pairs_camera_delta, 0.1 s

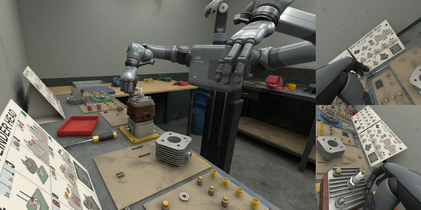R -123 -40 793, -4 95 31, -21 30 -93, 0, tips 16 36 107, 25 56 109, 6 44 65, -13 41 58. L 197 -74 441, -3 96 29, 77 -16 62, 96, tips 17 13 122, 29 -106 123, 6 -107 125, -18 -107 121. Base. Camera 379, 4 -95 -29

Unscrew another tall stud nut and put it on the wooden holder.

R: position x=+0 y=+2 z=-2 rotation rx=+0.8 ry=-21.8 rz=-7.3 thumb thumb_x=+2 thumb_y=+7 thumb_z=-3 index index_x=+0 index_y=-9 index_z=-5 middle middle_x=+0 middle_y=+0 middle_z=-1 ring ring_x=+0 ring_y=+0 ring_z=-1 | L: position x=+0 y=+0 z=+0 thumb thumb_x=+0 thumb_y=+0 thumb_z=+0 index index_x=+0 index_y=+0 index_z=+0 middle middle_x=+0 middle_y=+0 middle_z=+0 ring ring_x=+0 ring_y=+0 ring_z=+0 | base forward=+0 left=+0 turn_left=+0.0
